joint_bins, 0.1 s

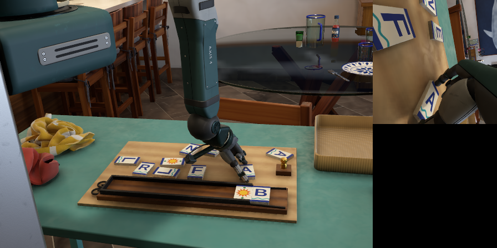R joints 0 95 84 -46 -45, 585 -13 22, 29 -43 -85, 82 57 0, 54, tips 15 0 124, 15 94 125, 6 43 74. Torso joints 943. Base. Camera -256 -573 590, 68 62 -39, 65 -76 -7

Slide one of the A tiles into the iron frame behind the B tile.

128 128 128 128 128 115 128 138 128 128 119 128 128 128 128 128 128 128 128
